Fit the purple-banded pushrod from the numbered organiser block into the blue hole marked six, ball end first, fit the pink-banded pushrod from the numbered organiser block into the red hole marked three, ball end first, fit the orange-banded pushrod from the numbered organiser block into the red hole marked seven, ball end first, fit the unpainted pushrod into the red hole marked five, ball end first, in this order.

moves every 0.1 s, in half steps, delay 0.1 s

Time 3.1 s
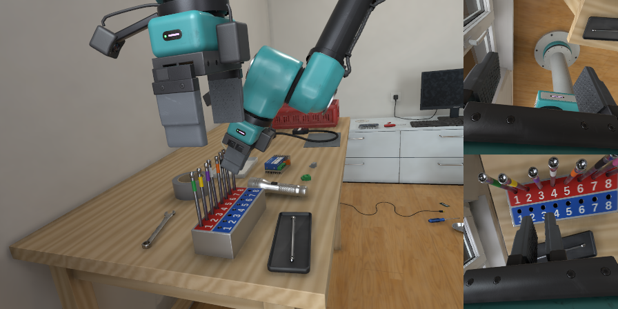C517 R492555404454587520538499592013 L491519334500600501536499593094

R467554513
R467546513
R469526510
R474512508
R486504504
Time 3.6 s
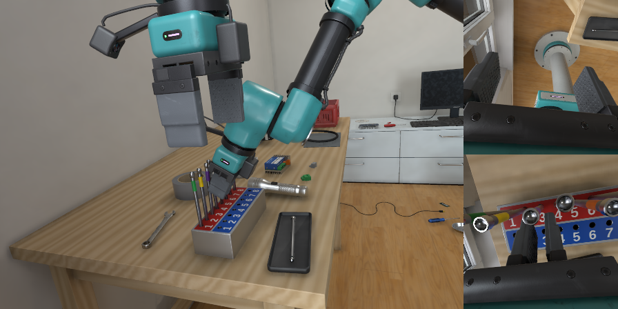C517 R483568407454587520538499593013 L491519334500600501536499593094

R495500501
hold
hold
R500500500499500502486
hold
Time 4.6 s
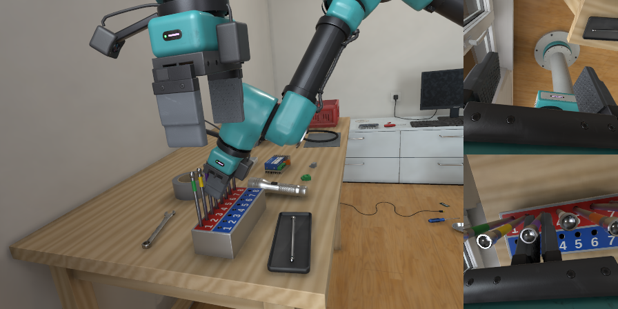C517 R481568408453586519538500593006 L491519334500600501536499593094

R500460500
R501448498
R501444498
R504448498
R522458494
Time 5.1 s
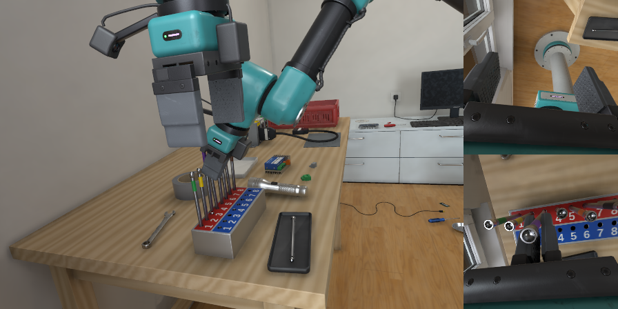C517 R482556408453586519538500593006 L491519334500600501536499593094

R541468493
R550484517
R550500545
R546512561
R538518561
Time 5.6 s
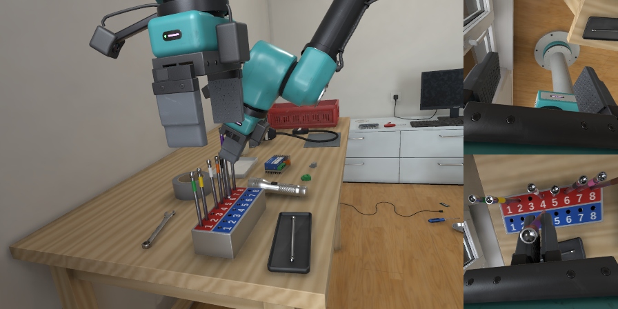C517 R493551413453586519538500593006 L491519334500600501536499593094

R526518547
R518512529
R509506512
hold
hold
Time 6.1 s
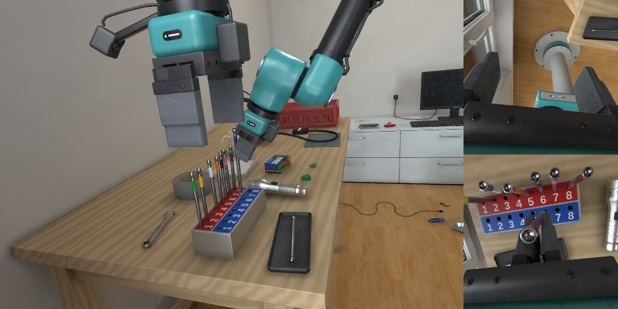C517 R498554422453586519538500593006 L491519334500600501536499593094

hold
R499508502
R501516503501500498500
R501522503499500497500
R499526502
R497536501
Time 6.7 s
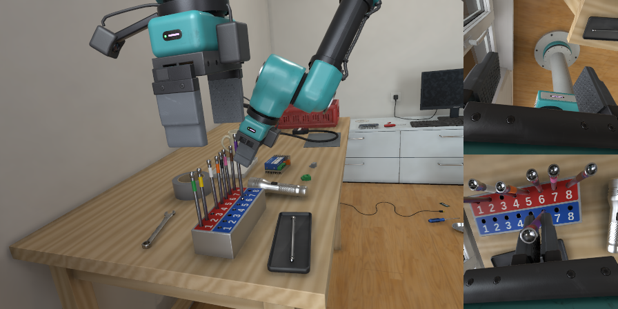C517 R498558422454587519538500593006 L491519334500600501536499593094

R500546500
R500544500
R500532500
R500518500
hold
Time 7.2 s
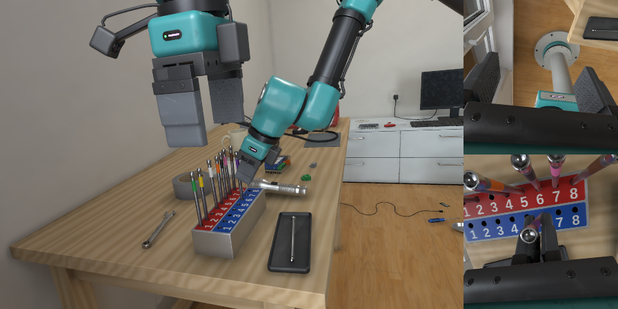C517 R498568422454587519538500593006 L491519334500600501536499593094

hold
R500502500500500500510
R500502500500500500507
hold
hold
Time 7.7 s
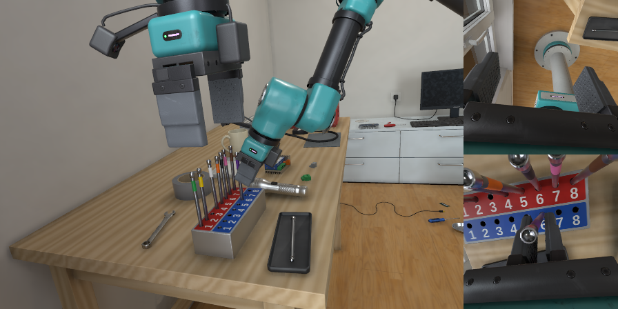C517 R498568422454587519538500593013 L491519334500600501536499593094

R502496501
R511480497
R521460491
R530442487
R537432484
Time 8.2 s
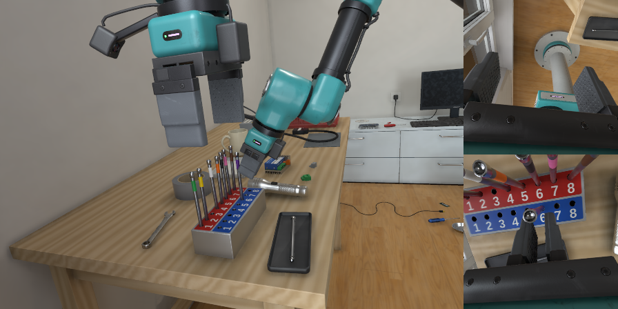C517 R501562421454587519538500593013 L491519334500600501536499593094

R542418483
R541420485
R518446506
R489480531
R473502542
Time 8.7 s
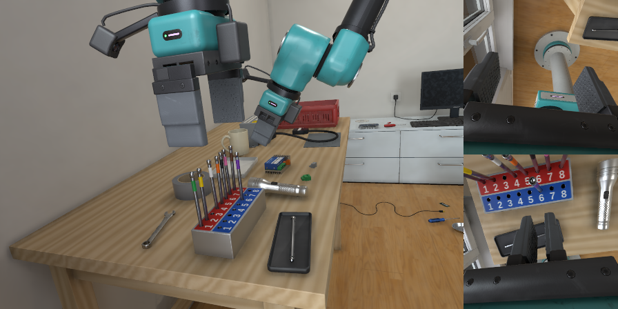C517 R509545420454587519538500593013 L491519334500600501536499593094

R474512541502500501500
R479514532
R487512518
R493506508
hold
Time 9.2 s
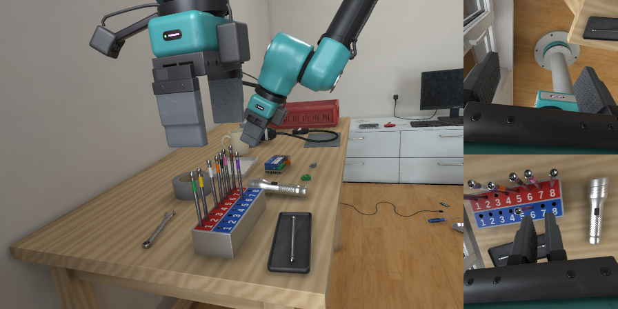C517 R504548428454586520538499593013 L491519334500600501536499593094

hold
hold
R494516503
R486532508
R475548511
R467554513
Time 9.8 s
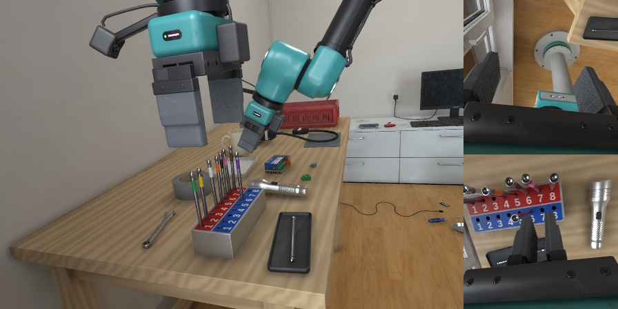C517 R501552429454586520538499593013 L491519334500600501536499593094

R464550510
R465540505
R466522506
R472506509
hold
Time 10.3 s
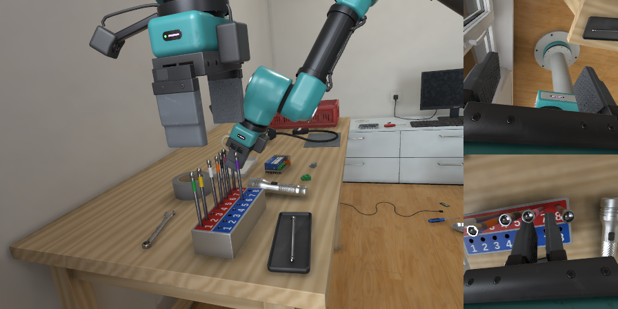C517 R492562431454586520538499593013 L491519334500600501536499593094

hold
R500498500
hold
R499500502500500500486
hold
R500500500
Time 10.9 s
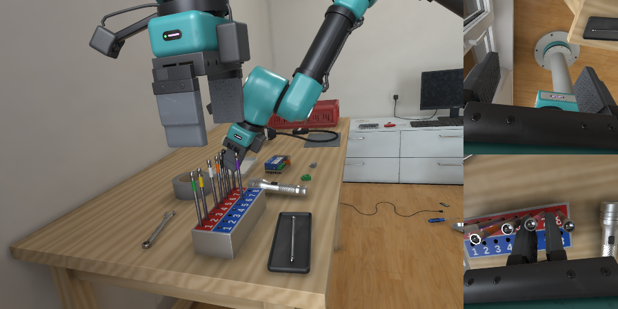C517 R491562432454586520538499593010 L491519334500600501536499593094

hold
R500498500
R500488500
R500476500
R501460498
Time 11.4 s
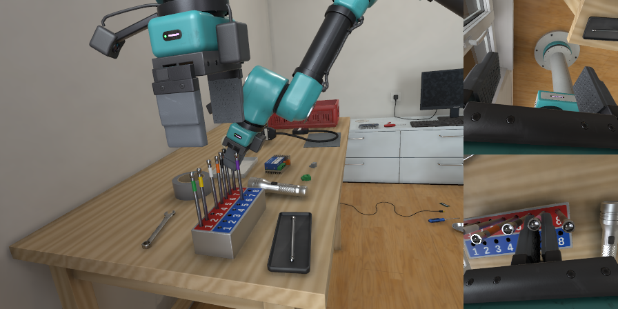C517 R491561432454586519538500593006 L491519334500600501536499593094

R500450500
R500446500
R496450500
R478456501
R460466502
